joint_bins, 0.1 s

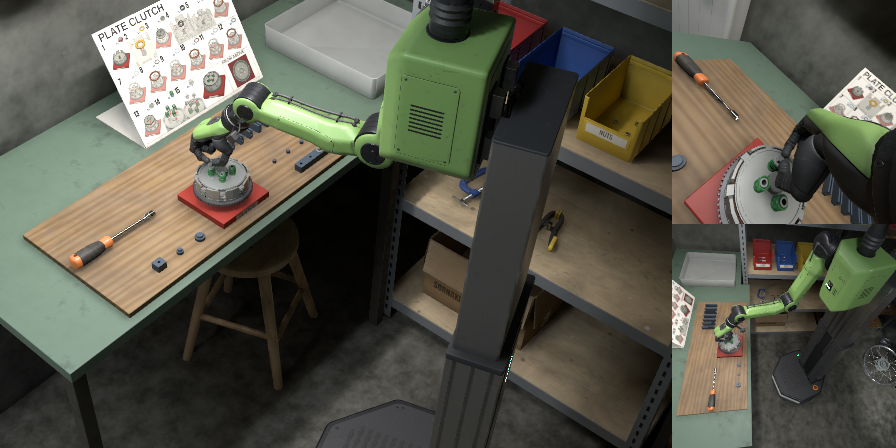R joints 17 2 80 -60 3, 586 -175 965, 0 0 -100, 100 -6 0, 0, tips 16 34 108, 19 53 108, 7 45 70, -10 42 62. Torso joints 928. Base. Camera -224 1238 2317, 24 -68 -69, -93 -37 4

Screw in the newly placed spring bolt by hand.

128 128 128 128 128 1 128 124 129 127 132 130 128 128 128 128 128 128 128 128 128 128
